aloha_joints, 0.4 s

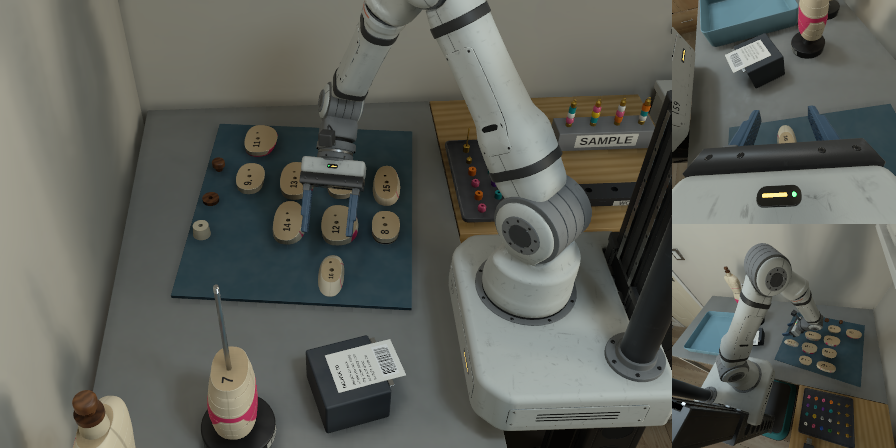R joints 46 32 125 43 65 21, 384 -142 157, 14 74 -65, 98 -18 0, 68. Torso joints 538. Base. Camera 404 871 1153, -2 -72 -70, -100 4 0
[0.810, 0.556, 2.177, 0.744, 1.133, 0.362, 0.62, 0.538, 0.000, 0.000, 0.000]

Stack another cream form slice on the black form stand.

[1.057, 0.684, 2.072, 0.516, 1.158, 0.251, 0.62, 0.538, 0.000, 0.000, 0.000]
